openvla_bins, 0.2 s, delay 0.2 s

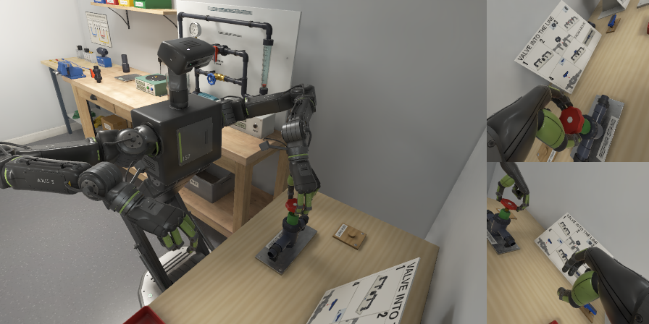R -139 188 628, 28 87 41, 92 -12 -37, 30, tips 15 24 124, 24 69 125, 7 70 125, -10 40 66, -21 39 60. L 159 132 842, -5 85 52, -29 -51 81, 49, tips 14 -10 124, 24 -74 125, 6 -74 125, -10 -42 56, -22 -41 51. Base. Camera 713, 5 -86 -51

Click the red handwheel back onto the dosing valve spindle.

128 128 128 128 128 128 80 128 128 128 128 128 128 128 128 128 128 128 128 128 128 128 127 129 129 128 128 128 91 128 128 128 128 128 128 128 128 128 128 128 128 128 128 128 128 128 128
